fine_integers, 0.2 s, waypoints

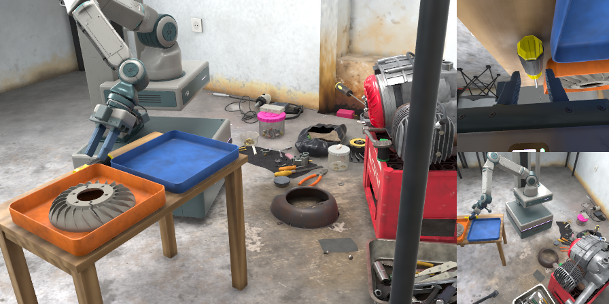R 126 -621 468, -26 -65 -71, 92 -38 1, 38. Base. Camera 746 -1589 952, -25 87 -42, 97 25 -6
12585,-62104,46783,21323,14200,-8749,3752,0,0,0

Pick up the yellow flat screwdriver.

12568,-62137,46699,21275,14197,-8763,3752,1,0,-1
